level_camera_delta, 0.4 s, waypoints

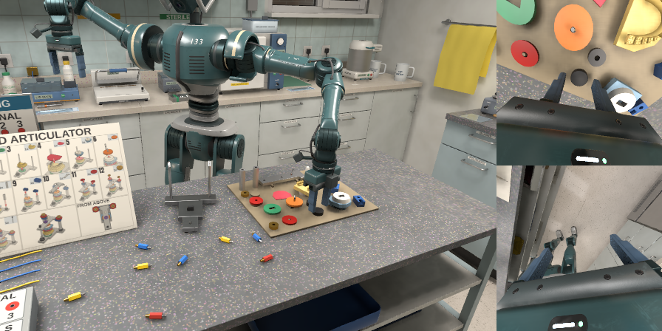R -612 259 1262, 0 100 0, -92 0 40, 110. L 231 562 928, 0 100 0, 77 -1 64, 49. Base. Camera 600, 1 43 90, 100 -3 0

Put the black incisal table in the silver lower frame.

R500500500 L498515500500499499500 B500500500
